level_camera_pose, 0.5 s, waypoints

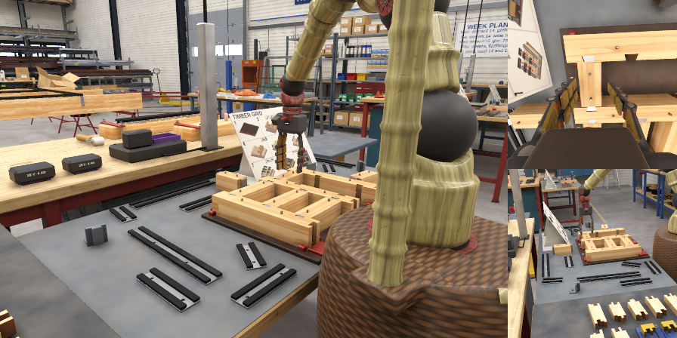R 127 329 1205, 0 100 1, 75 1 -66, 63. Base. Camera 436, 0 27 96, 100 0 0
R532582551500600501575501434063 B500500500

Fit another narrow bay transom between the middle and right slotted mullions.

R559574556500600500571500429068
